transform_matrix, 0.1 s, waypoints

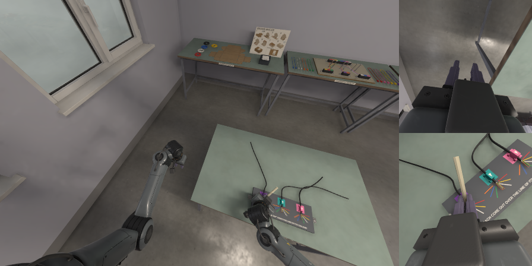R 483 -276 56, 59 -39 -71, -54 -84 1, 8. L 499 252 68, 0 0 -100, 1 -100 0, 30. Base. Camera 229 24 867, 55 19 -81, 33 -94 0
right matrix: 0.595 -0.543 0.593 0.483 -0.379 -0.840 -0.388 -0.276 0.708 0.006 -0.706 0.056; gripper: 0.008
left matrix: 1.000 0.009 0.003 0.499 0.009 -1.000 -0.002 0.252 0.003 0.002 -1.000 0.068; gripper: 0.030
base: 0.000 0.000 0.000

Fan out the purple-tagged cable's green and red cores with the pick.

right matrix: 0.673 -0.307 0.673 0.483 -0.212 -0.952 -0.222 -0.277 0.708 0.006 -0.706 0.058; gripper: 0.000
left matrix: 1.000 0.002 -0.004 0.499 0.002 -1.000 -0.001 0.252 -0.004 0.001 -1.000 0.067
